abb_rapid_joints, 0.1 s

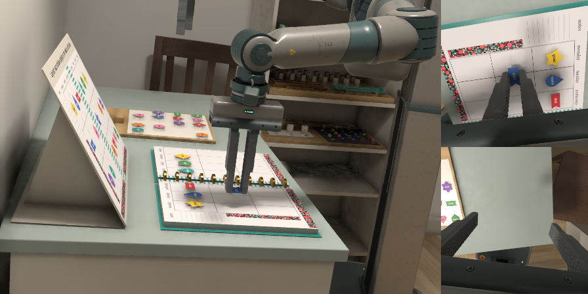R joints 100 16 -87 87 -81 96 -108, 624 -16 232, 0 0 -100, 0 -100 0, 128. L joints 106 95 -114 71 92 -82 -99, 361 834 52, 0 -1 -100, 97 25 0, 17. Torso joints 680. Base. Camera 300 2033 478, 8 -96 -28, -99 -12 11
T_ROB_R: MoveAbsJ [100.1,16.0,-87.1,86.7,-80.7,96.1,-108.5], vmax, fine, tool0;
T_ROB_R: g_MoveTo 128.0;
T_ROB_L: MoveAbsJ [106.3,95.2,-114.1,71.2,91.7,-81.9,-99.3], vmax, fine, tool0;
T_ROB_L: g_MoveTo 17.0;
Set_torso [680.0];
Set_base [0.0,0.0,0.0];

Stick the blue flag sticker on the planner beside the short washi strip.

T_ROB_L: MoveAbsJ [103.9,94.0,-116.4,67.2,93.9,-77.7,-102.5], vmax, fine, tool0;
T_ROB_L: g_MoveTo 11.6;
